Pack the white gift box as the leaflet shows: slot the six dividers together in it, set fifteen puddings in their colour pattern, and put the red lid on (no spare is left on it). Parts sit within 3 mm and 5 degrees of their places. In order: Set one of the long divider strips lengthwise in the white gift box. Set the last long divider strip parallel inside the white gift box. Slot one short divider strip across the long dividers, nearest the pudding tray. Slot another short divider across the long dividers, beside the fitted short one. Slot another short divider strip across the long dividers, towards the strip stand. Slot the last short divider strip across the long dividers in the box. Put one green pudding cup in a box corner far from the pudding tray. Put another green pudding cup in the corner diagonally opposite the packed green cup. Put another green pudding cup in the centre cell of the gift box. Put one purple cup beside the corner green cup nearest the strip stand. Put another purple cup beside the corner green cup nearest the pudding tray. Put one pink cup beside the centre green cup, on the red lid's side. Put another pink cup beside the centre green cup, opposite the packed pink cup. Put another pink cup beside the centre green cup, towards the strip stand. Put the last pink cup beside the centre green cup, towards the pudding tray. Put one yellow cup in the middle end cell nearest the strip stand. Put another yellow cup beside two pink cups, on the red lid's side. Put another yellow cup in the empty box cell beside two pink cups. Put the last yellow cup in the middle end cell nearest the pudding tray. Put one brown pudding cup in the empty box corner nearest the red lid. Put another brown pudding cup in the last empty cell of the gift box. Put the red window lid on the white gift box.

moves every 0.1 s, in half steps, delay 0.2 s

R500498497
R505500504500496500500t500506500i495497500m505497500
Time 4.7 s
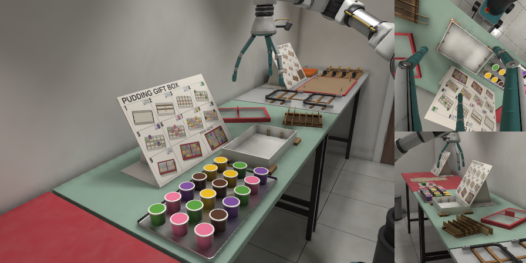C522 R556553507500600500447500415175t500404700i583548700m417548700e633494549

R513506513500488500500t500512500i490494500m510494500
R524512531500476500500t500512500i490494500m510494500
R536518548500466500500t500511500i491495500m509495500
R544524560500456500500t500511500i490495500m510495500
R547528568500452500500t500511500i490495500m510495500
R549530569500450500500t500511500i491495500m509495500
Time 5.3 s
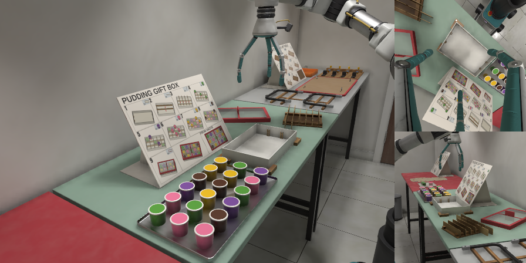C522 R560555513500600500458500409148t500420700i570540700m430540700e639498553

R550530571503448500500t500511500i491494500m509494500
R550528571503448500500t500511500i491494500m509494500
R550530571503448500500t500511500i490494500m510494500
R550530571500448500500t500511500i490495500m510494500e573538519
R551530574500448500500t500511500i490494500m510494500
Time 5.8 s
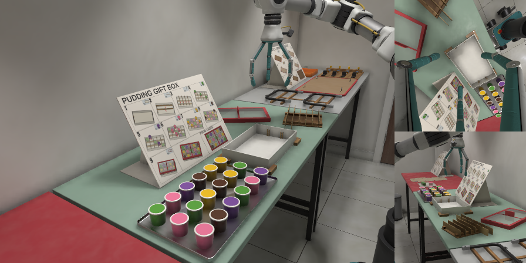C522 R569561527500600500492500400112t500439700i555531700m446531700e652506558

R551530574500448500500t500512500i490494500m510494500
R551530574501448498500t500512500i490494500m510494500
R550530571501448498500t500512500i490494500m510494500
R550528571501448498500t500512500i489494500m511494500
R550528571502448501500t500512500i489494500m511494500
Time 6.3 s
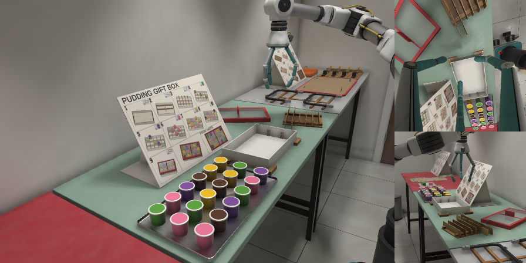C522 R578567540500600499523499403079t500456700i540523700m460523700e663512561

R550528571502448501500t500513500i489494500m511494500
R551530574502448501500t500513500i489494500m511494500
R551530574501448498500t500506500i489494500m511494500
R551530574501448498500t500505500i495497500m505497500
R550530571501446498500t500502499i499499499
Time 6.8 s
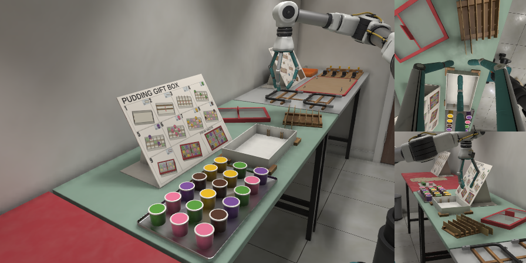C522 R588574556499600500558500418035t500478700i522513700m478512700e676520561

R550532571502448501500t500511497i491494496m509495496e551522495
R550538571502448501500t500501500i499499500m502499500
R547546565502452501500t500506498i492495498m509495497
R541550557500458500500t500495502i503502502m497502502
R532552545501466498500t500497501
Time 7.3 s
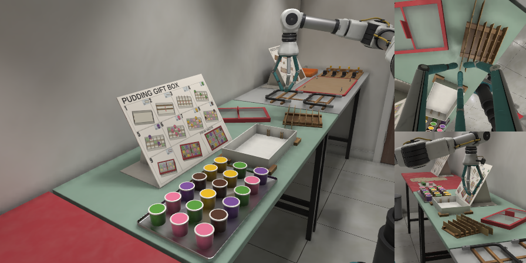C522 R598581571500600500582500443018t500485699i514508698m487508698e686525560

R524548533501474498500m495503502
R518544523503482500500
R513544516502486501500
R509544511
R508544506500492500500
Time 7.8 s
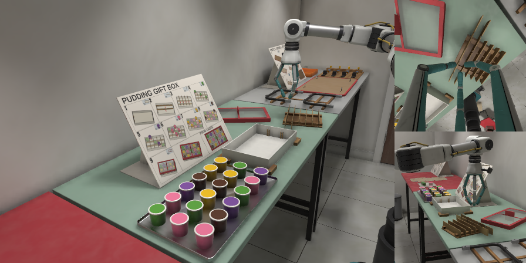C522 R603590579500600500592500460023t500482700i516509699m485509700e689528559

R505544504
R503542503
R503534500
hold
hold
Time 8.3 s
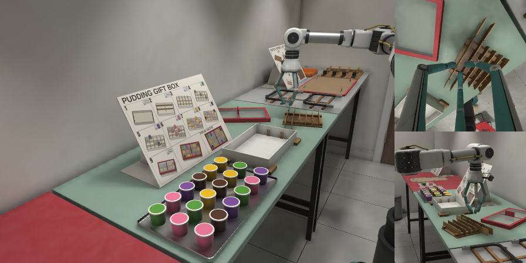C522 R605599581500600500594500465023t500482700i516509699m484509700e691530559

hold
hold
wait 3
R501494496
hold
hold
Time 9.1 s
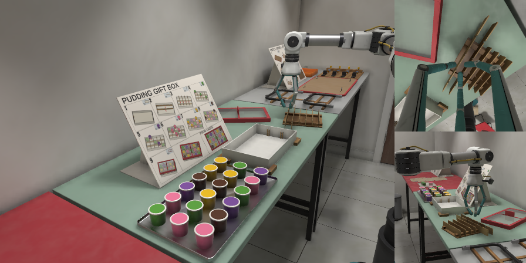C522 R605602581500600500594500465023t500482700i516509699m484509700e691531559

R501496496
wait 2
R501514498
R503528503t500503500i498499500m503498500
R503542503t500502499i497499499m503498499
R503542503t500507498i492495497m508495497
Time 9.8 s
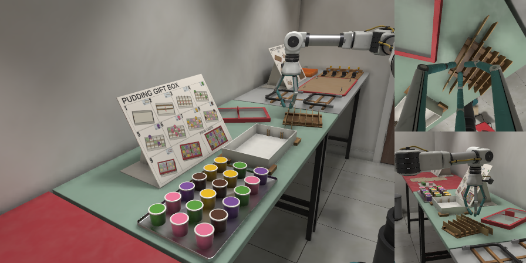C522 R605603581500600500594500465022t500482700i515509699m485509700e691531559

R503540500t500503500i497499500m502499500
R501536498t500503499i496498499m504497499
R501524498t500498501i502501502m498501502
Rt500502499i497498499m503498499
Rt500507498i491495497m509495497
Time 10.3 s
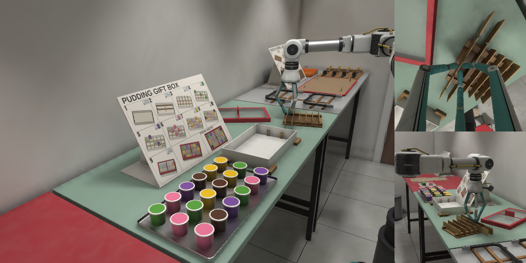C522 R605611581500600500594499465010t500488698i510506698m491505698e691533559

Rt500502501i499499501m501500501
Rt500496502i500500502m497502502
Ri500500502
Ri497498500
Ri496497500
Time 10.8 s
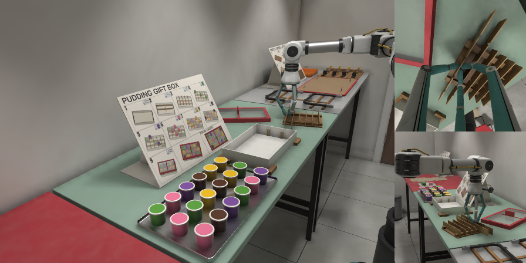C522 R605612581500600500594500465008t500488699i508505699m491505699e692533559

Ri496497500m499500500
Rt500505499i495497498m506496498
Rt500511497i490494495m513492495
Rt500515495i485491492m518490493
Rt500512495
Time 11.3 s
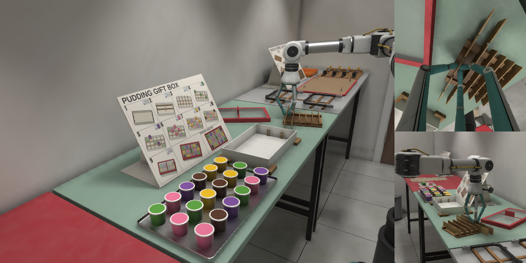C522 R605612581500600500594500465001t500489699i502501699m493503699e692533559

R500494497t500512495i485491492m516492493
R500474497
R499448494t500511496
R496414489502500501500i485491493
R491394474e496478502
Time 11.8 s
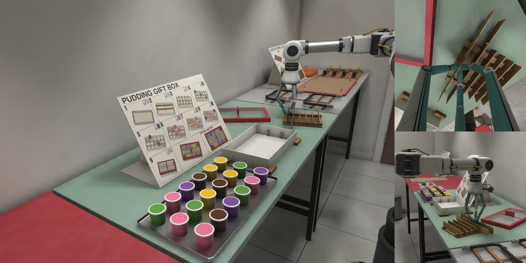C522 R605610581500600500594500465000t500491698i502502698m494503698e692532559

R473406441502504501500e483474504
R456432406500508500500
R444464380501510498500
R438484365501512498500
R435494360503512500500
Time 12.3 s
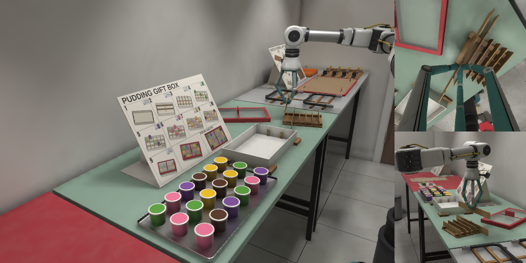C522 R601595572499600501593501463000t500491698i502502698m494503698e690529559

R435498357502512501500e427478512
R433500355500512500500e417476512
R433500355500512500500e404472509
R433500355500512500500e397472505
R435500357502512501500e391472500
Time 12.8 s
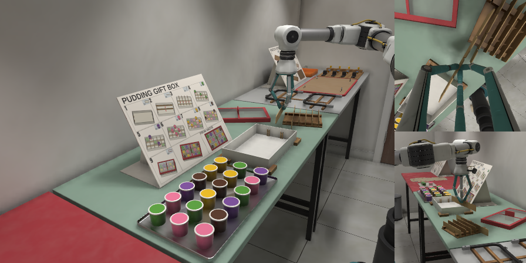C522 R587594543500600502589501455000t500491698i502502698m494503698e673523562

R435500357502512501500e385472495
R436500355500512500500e377476488
R435500357500512500500e369476479
R436500358500512500500e368476471
R440502369502512501500
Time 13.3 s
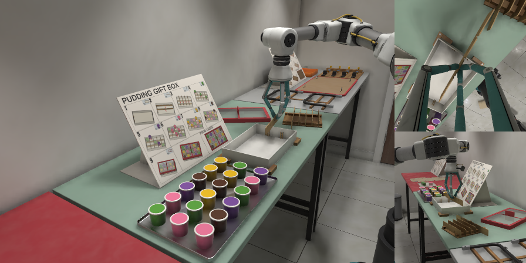C522 R573595516500600504585502448000t500491698i502502698m494503698e648517561

R448506384500510503500
R461516415499508502500
R477522447
R489520473
hold
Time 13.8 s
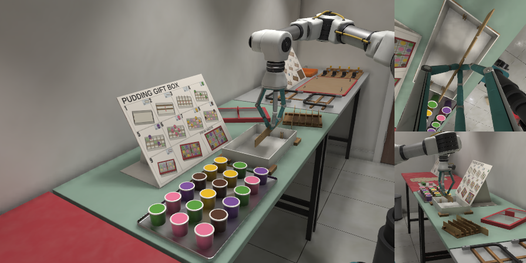C522 R564596497500600504582502443000t500491698i502502698m494503698e629514555

hold
hold
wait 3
R501504498500502497500
R500510500497504495500
R500514500
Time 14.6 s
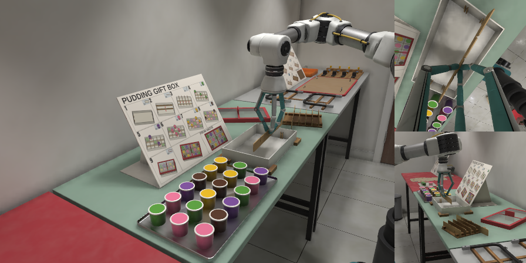C522 R563599495500600504582502442000t500491698i502502698m494503698e626516554

R500516500498502496500
R500514497
R499512494
R498508493
R498506493
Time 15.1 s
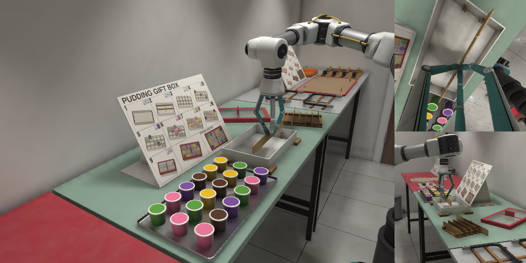C522 R563602495503600502581499441000t500491698i502502698m494503698e625518554

R499506494499500502500
R500510497497500503500
R501516498
R503522500497500503500
R503528500496500502500
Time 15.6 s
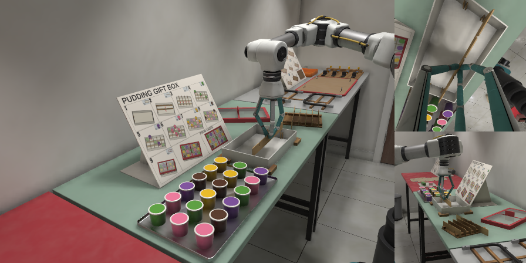C522 R563603494502600502581499441000t500491698i502502698m494503698e624518554

R503532500
R501532498
R500530497
R500526497
R501522498e499508502
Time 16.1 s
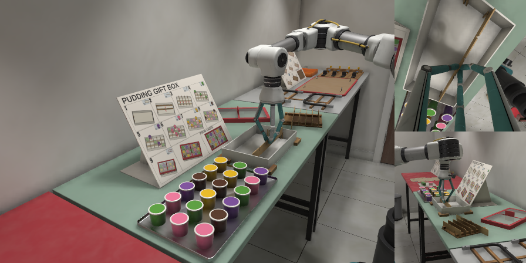C522 R563609495501600499581499441000t500491698i502502698m494503698e626522555

hold
hold
R500500497
hold
hold
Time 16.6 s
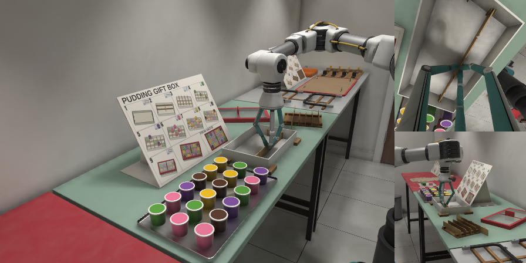C522 R563613495501600499581499441000t500491698i502502698m494503698e625523555

Rt500506498i492495497m508496497
R500498497t500499500i500500501m500500501
Ri501500500m499500500
Rt500498500i501501500m499500500
Rt500498500i502501499m499501499
R503494497t500498500i502501500m498501500
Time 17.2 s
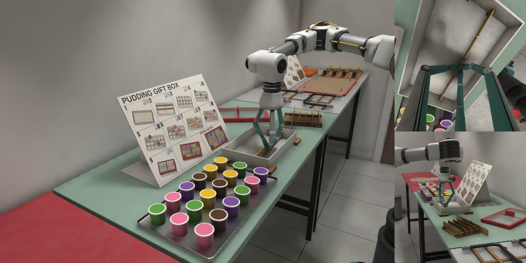C522 R563613495501600499581499441002t500490698i503503699m493504699e625523555

R503480497t500494501i511505500m494504500
R503464497
R500450497t500497501m495503501
R502442501t500498500i503502500m497502500
R515438523502498501500t500499500
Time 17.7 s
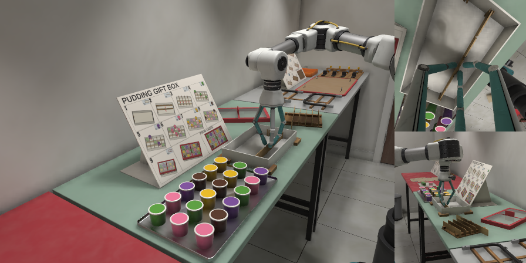C522 R563610495501600499581499441019t500483699i514508699m487507699e625522555

R531442550500494500500
R550458581500492500500m499501500e602490531
R563476605500490500500e624504533
R570492619501488498500
R574498624503488500500
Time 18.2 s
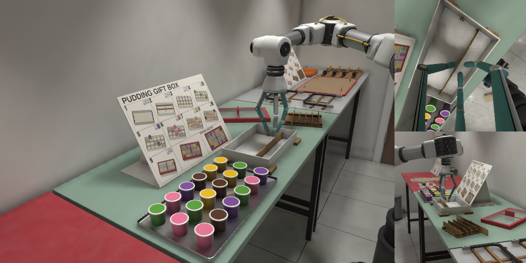C522 R569600505501600499583499444023t500482699i515509699m484509699e639519559

R575500625503488500500
R575500625502488501500
R575500625500488500500
R575500625500488500500
R575502625501488498500e617526491
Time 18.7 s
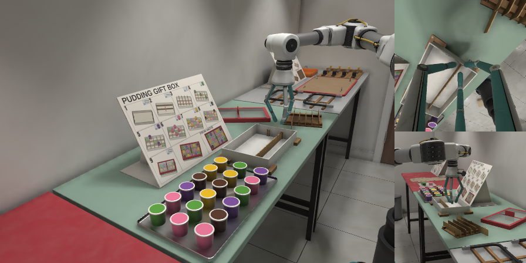C522 R583600530500600499587500451023t500482699i515509699m484509699e666524563

R577502627503488500500e607520485
R575500625503488500500
R575500625503488500500
R575500625503488500500
R574502624503488500500
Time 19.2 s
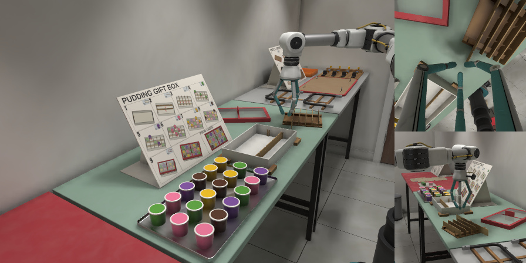C522 R596601552500600500590500457023t500482699i515509699m484509699e683528561

R570502613501488498500
R560506597501490498500
R544514568
R526522540502496501500
R513518519
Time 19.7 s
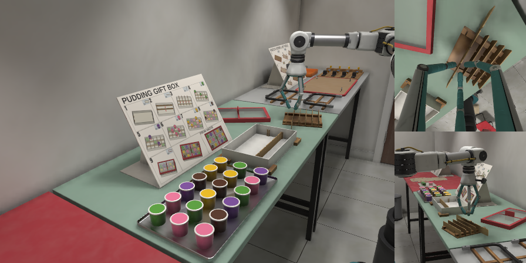C522 R609602575500600500593500464023t500482699i515509699m484509699e696532557

hold
hold
R501500498
hold
hold
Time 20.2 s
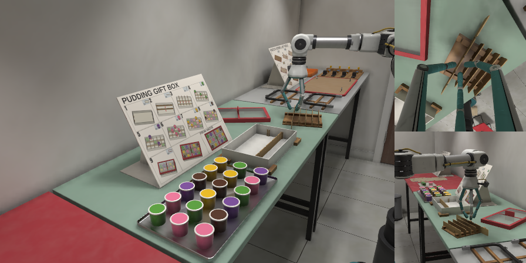C522 R612605579500600500594501465023t500482699i515509699m484509699e699533557

R500506497t500502500i498499500m502499500
R498516496t500504500i497498500m503498500
R498526496t500504500i497498500m503498500
R498530496t500501500
R500528497t500506498i493496497m508496497
R500526497t500501500i499500500m501499500
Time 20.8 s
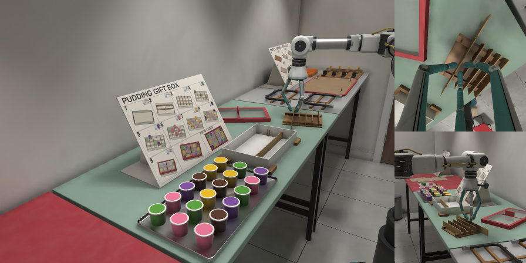C522 R612607579500600500594501465017t500486699i513507699m487508699e698533557

R500518497t500505498i494497498m506497498
Rt500497501i503502502m497502502
Rt500498501
Rt500499502i502501502m499501502
Rt500503501i497498501m503498501
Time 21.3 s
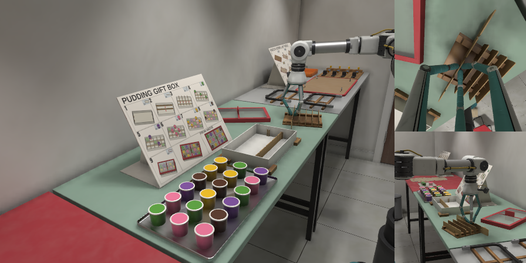C522 R611612579500600500594500465007t500490698i508505698m492505698e698534557

Rt500505500
Rt500505500i495497500m505497500
Rt500505500i495497500m505497500
Rt500500499i499499500m505496500
Rt500506498i494495497m506495497
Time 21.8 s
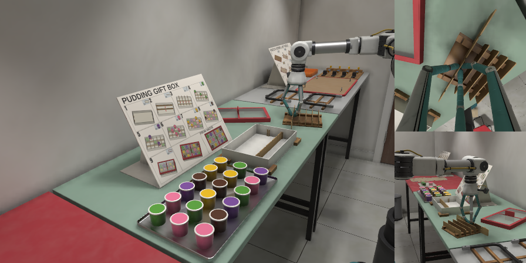C522 R611612579500600500594501465005t500491700i508505700m492505700e698534557

Rt500511495i488492493m511492493
R500494497t500516494i483489491m515490491
R500474497
R498448496t500514495i484490492m516490492
R495414491
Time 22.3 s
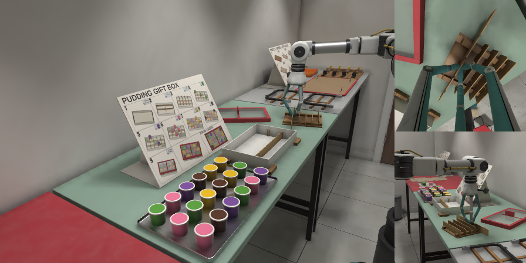C522 R611612579500600500594500465000t500493699i504503699m496503699e698534557

R487392478
R463404448501504498500
R439432417501508498500e448472519
R419464394501510498500e430468522
R409484382501512498500
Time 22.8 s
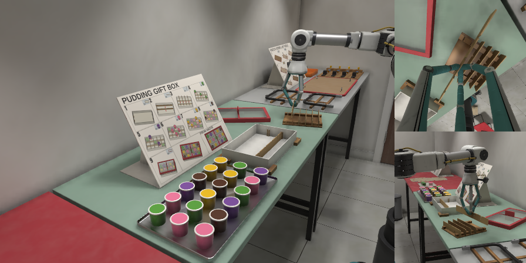C522 R608597575499600501593501464000t500493699i504503699m496504699e695531558

R408494376501512498500
R405498374500512500500
R405500374502512501500
R405500374502512501500e387474510
R405500374502512501500e380470504
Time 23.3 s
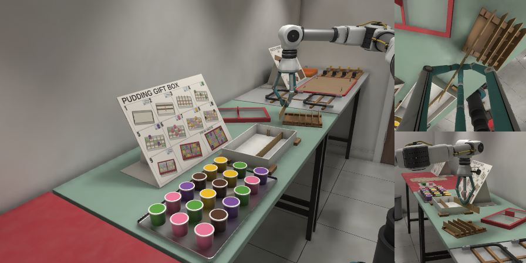C522 R591594553501600502590500457000t500493699i504503699m496504699e676525562

R405500374502512501500e376474498
R406500375502512501500e368472489
R405500374499512502500
R405500374500512500500
R405500376502512501500
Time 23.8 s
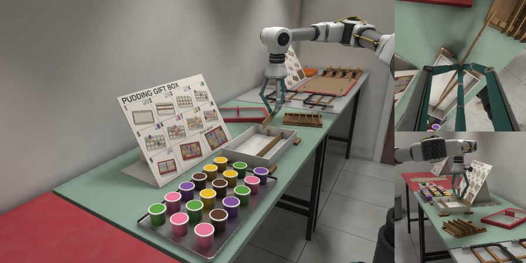C522 R574595532500600503587501451000t500493699i504503699m496504699e655520562

R414502384502512501500
R426506399502510501500
R448514425
R466522453499504502500e451506480
R484520476
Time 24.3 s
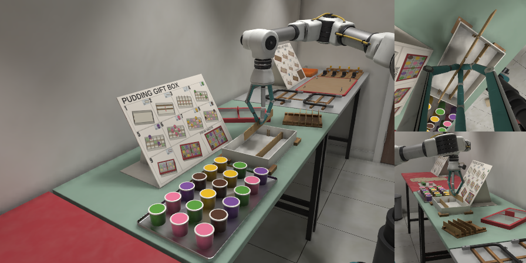C522 R556595509501600504583502444000t500493699i504503699m496504699e629516555

hold
R499504494
hold
hold
hold
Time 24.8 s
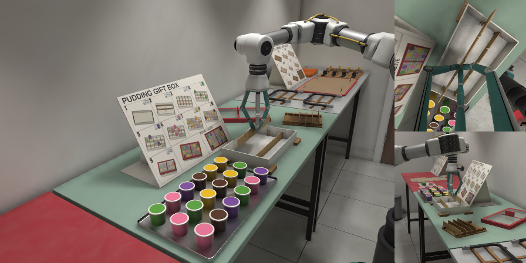C522 R551599503501600504582502443000t500493699i504503699m496504699e622517553

R499504494503500503500
R499510494505500504500
R499514494
R499516494
R499514494
R499512494
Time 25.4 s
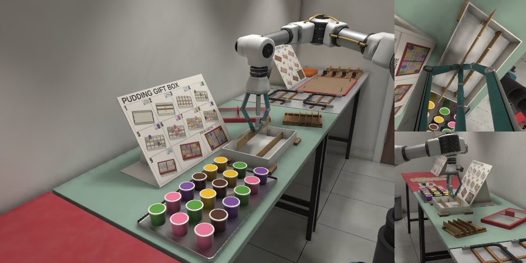C522 R551601503499600506582504443000t500493699i504503699m496504699e622517553

R498508493
R498506493
R497506495
R500510497497500503500
R501516498
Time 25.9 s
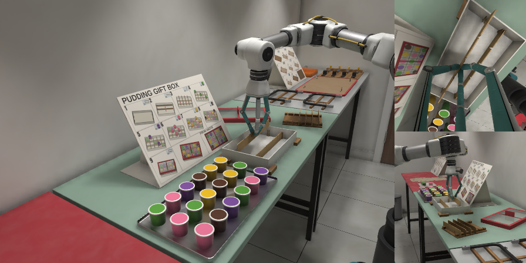C522 R551603502499600506582504443000t500493699i504503699m496504699e621518552

R503522500496500502500
R503528500
R501532498499500502500
R501532498
R501530498
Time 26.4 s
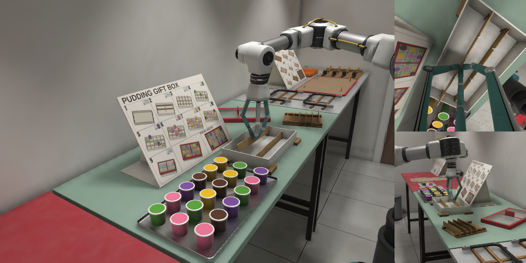C522 R551607503498600504582504442000t500493699i504503699m496504699e622520553

R501526498
R500522497
R500514497
hold
hold
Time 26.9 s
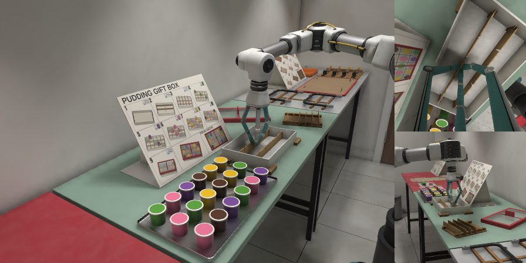C522 R551613503497600504582504442000t500493699i504503699m496503699e622524554

hold
Rt500507498i492495497m508495497
R501498498t500499500i500500501m500500501
Ri501500500m499500500
Rt500498500i501500500m499500500
Rt500499500i502501499m498501499
R500494497t500498499i502501499
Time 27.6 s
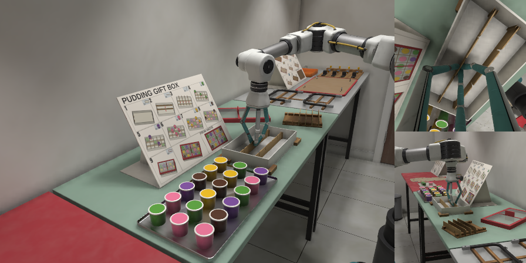C522 R551613503497600504582505442003t500491699i506505699m494505700e622524554

R500480497t500492500i508504500m492504500
R500464497m492504500
R500448497t500495501i506503501
R504440501t500498500i503501500m497501500e513472500
R523436519498498499500t500499500m498500500e538472511
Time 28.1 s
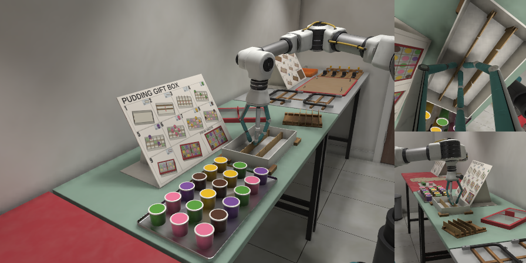C522 R551610503497600504582505442020t500483699i513508699m487509699e622523554

R542440543498496499500i502500500
R569458571498492499500
R585476592498490499500
R596492604498490499500
R601498607500490497500e643518531
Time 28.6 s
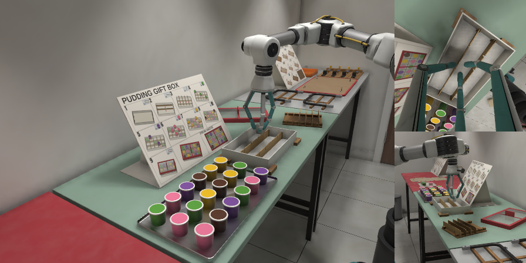C522 R559600512497600503584504445024t500482699i516509699m484509699e635519558

R602500609500488497500
R602500609500488497500
R602500609500488497500
R604502610500488497500
R604500610500488497500
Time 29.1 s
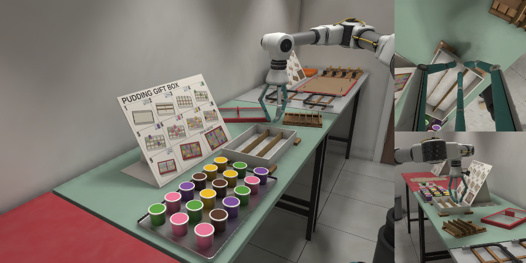C522 R577600531498600502587503451024t500482699i516509699m484509699e658522563

R602500609500490497500
R602500609501490498500
R602500609501490498500
R604502610500488497500
R600502607500488497500
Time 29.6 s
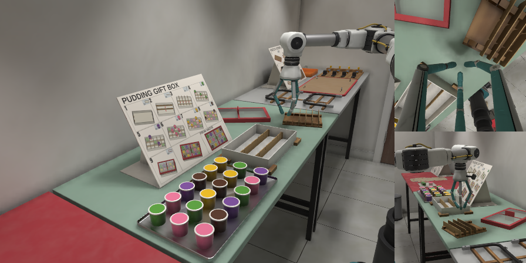C522 R596601553498600501591502458024t500482699i516509699m484509699e684529561

R593502598500490497500
R580504585501492498500
R559514560501494498500
R539522538
R520520517
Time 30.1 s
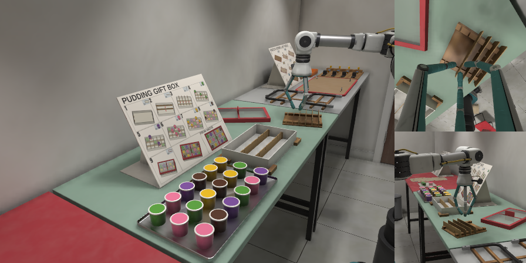C522 R614602573499600500593501464024t500482699i516509699m484509699e701534556

hold
hold
hold
hold
R500506497t500502500i498499500m502499500
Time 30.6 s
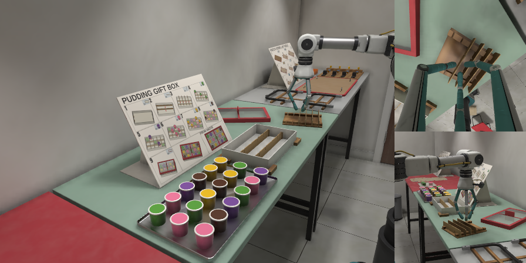C522 R618605576500600500594500465024t500482699i516509699m484509699e705535554

R500516497t500505500i496498500m504498500
R500526497
R500530497t500502499i497498499m503498499
R500530497500498500500t500507498i491495497m509495497
R500526497t500501500i498499500m501499500
R500518497t500505499i494497498m506497498
